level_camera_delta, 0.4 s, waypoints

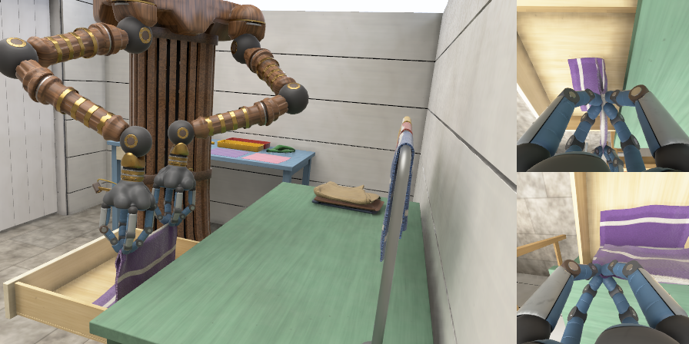R -324 457 1015, -6 99 -16, 90 12 42, 9, tips 0 -14 177, 11 -3 176, -2 14 176, -14 1 177. L -248 457 1232, -6 99 -16, 90 12 42, 13, tips 0 18 175, 12 -2 173, 1 -15 174, -14 1 174. Base. Camera 1343, 2 22 98, 100 -7 0

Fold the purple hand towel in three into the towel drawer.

R518524493500500500491t500507496i491503495m502490495r510498494 L518523494500500500487t500497498i497502499m498505497r504499498 B500500500
